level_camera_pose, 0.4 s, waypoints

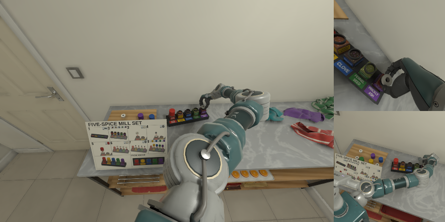R 293 603 661, 2 100 -7, -40 7 91, 29, tips 16 23 124, 24 67 126, 6 66 125, -10 43 56, -22 42 51. Base. Head -70 45. Camera 709, 0 71 71, 100 0 0
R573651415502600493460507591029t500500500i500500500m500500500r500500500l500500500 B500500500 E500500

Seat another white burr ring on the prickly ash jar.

R574652414498600501460498591014t500513497i499492498m500495498l501499501 B501500500 E504500
